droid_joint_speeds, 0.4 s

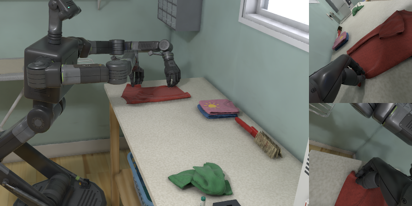R joints 96 -17 -93 74 85 -49 9, 361 305 877, 0 2 -100, 9 100 2, 0, tips 15 37 126, 22 52 126, 4 51 127, -13 50 122, -28 51 109. L joints 77 57 -62 74 105 -73 -51, 565 335 876, 2 -1 -100, -46 89 -2, 0, tips 15 -38 125, 21 -52 126, 4 -55 125, -13 -49 122, -28 -54 109. Torso joints 214. Base. Camera 677 -1661 1638, -9 91 -40, 99 11 3

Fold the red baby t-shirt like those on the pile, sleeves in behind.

[0.00, 0.02, 0.00, 0.03, -0.01, 0.00, 0.01, 1.00, 0.001, 0.029, -0.011, -0.001, -0.015, -0.007, -0.001, -0.002, -0.005, 0.000, -0.003, 0.000, -0.001, -0.004, -0.001, 0.01, -0.02, 0.00, 0.00, -0.01, 0.00, 0.01, 1.00, 0.000, -0.002, 0.000, 0.000, 0.000, 0.000, 0.000, 0.011, 0.000, 0.000, 0.000, 0.000, 0.000, 0.009, 0.000, 0.000, 0.000, 0.000, 0.000]
